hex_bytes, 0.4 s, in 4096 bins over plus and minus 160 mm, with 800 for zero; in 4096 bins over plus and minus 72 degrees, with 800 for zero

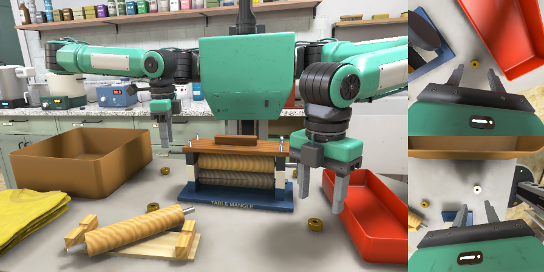R -115 229 740, 0 100 0, 10 0 100, 41. L 201 268 459, 0 100 1, 58 0 -81, 58. Base. Camera 334, -1 29 96, 100 5 0

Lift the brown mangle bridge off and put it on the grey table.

4D862F56A8007FE85CA088428487558087FD41659E800800800
